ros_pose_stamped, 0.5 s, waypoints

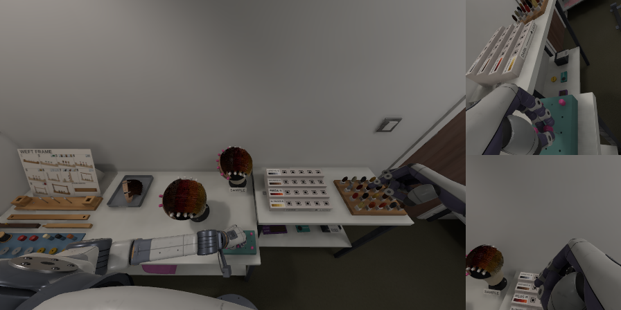R 440 -285 521, 18 63 -76, 96 5 26, 0, tips 21 44 81, 18 48 125, 6 44 75, -10 40 66, -22 39 59. L 345 46 94, 3 -5 -100, -69 72 -6, 3, tips 15 -36 124, 24 -54 125, 6 -53 126, -9 -41 57, -22 -41 52. Base. Head 13 44. Camera 130 18 857, 70 17 -70, 23 -97 0
right_pose: {position: {x: 0.4401, y: -0.2846, z: 0.5212}, orientation: {x: -0.615, y: -0.708, z: -0.314, w: 0.147}}
right_gripper: {position: 0.0000}
right_thumb: {thumb_x: 0.0209, thumb_y: 0.0437, thumb_z: 0.0805}
right_index: {index_x: 0.0176, index_y: 0.0480, index_z: 0.1246}
right_middle: {middle_x: 0.0057, middle_y: 0.0435, middle_z: 0.0747}
right_ring: {ring_x: -0.0099, ring_y: 0.0405, ring_z: 0.0661}
right_little: {little_x: -0.0220, little_y: 0.0390, little_z: 0.0594}
left_pose: {position: {x: 0.3448, y: 0.0463, z: 0.0945}, orientation: {x: -0.370, y: 0.929, z: -0.031, w: 0.006}}
left_gripper: {position: 0.0029}
left_thumb: {thumb_x: 0.0151, thumb_y: -0.0358, thumb_z: 0.1242}
left_index: {index_x: 0.0240, index_y: -0.0542, index_z: 0.1252}
left_middle: {middle_x: 0.0062, middle_y: -0.0532, middle_z: 0.1256}
left_ring: {ring_x: -0.0095, ring_y: -0.0411, ring_z: 0.0571}
left_little: {little_x: -0.0215, little_y: -0.0410, little_z: 0.0519}
base: {forward: 0.0000, left: 0.0000, turn_left: 0.000}
head: {pan: 0.233, tilt: 0.769}

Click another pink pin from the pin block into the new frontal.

right_pose: {position: {x: 0.4395, y: -0.2841, z: 0.5214}, orientation: {x: -0.615, y: -0.708, z: -0.314, w: 0.146}}
right_thumb: {thumb_x: 0.0209, thumb_y: 0.0438, thumb_z: 0.0806}
right_index: {index_x: 0.0172, index_y: 0.0480, index_z: 0.1246}
right_middle: {middle_x: 0.0057, middle_y: 0.0433, middle_z: 0.0749}
right_ring: {ring_x: -0.0100, ring_y: 0.0405, ring_z: 0.0660}
right_little: {little_x: -0.0219, little_y: 0.0391, little_z: 0.0593}
left_pose: {position: {x: 0.2733, y: 0.1335, z: 0.1398}, orientation: {x: -0.368, y: 0.915, z: -0.155, w: -0.057}}
left_gripper: {position: 0.0000}
left_thumb: {thumb_x: 0.0161, thumb_y: -0.0472, thumb_z: 0.1207}
left_index: {index_x: 0.0227, index_y: -0.0493, index_z: 0.1233}
left_middle: {middle_x: 0.0058, middle_y: -0.0467, middle_z: 0.1227}
left_ring: {ring_x: -0.0103, ring_y: -0.0428, ring_z: 0.0559}
left_little: {little_x: -0.0213, little_y: -0.0412, little_z: 0.0514}
